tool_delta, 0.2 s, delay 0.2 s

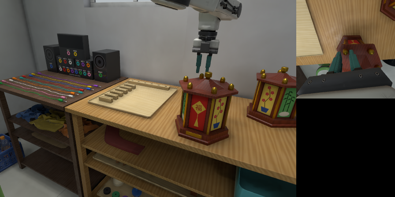R 230 183 751, 0 100 0, 93 0 -36, 25. Base. Camera 415, 1 39 92, 100 -3 0

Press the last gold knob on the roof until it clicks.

R501500505500500500475 B500500500
